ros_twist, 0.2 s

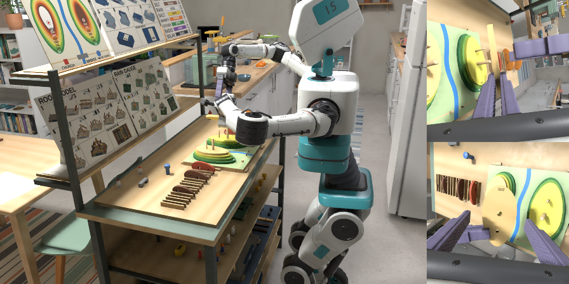R 480 -32 1088, 3 50 -87, -5 -87 -50, 104. L 439 13 1061, 20 -85 -49, -3 -50 86, 9. Base. Camera 8 1482 1574, 30 -88 -38, -95 -31 -4

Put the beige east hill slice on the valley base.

right_twist: {linear: {x: 0.002, y: 0.007, z: -0.021}, angular: {x: 0.00, y: -0.10, z: 0.13}}
right_gripper: {position: 0.104}
left_twist: {linear: {x: 0.000, y: 0.000, z: 0.000}, angular: {x: 0.00, y: 0.00, z: 0.00}}
left_gripper: {position: 0.000}
cmd_vel: {linear: {x: 0.000, y: 0.000}, angular: {z: 0.00}}
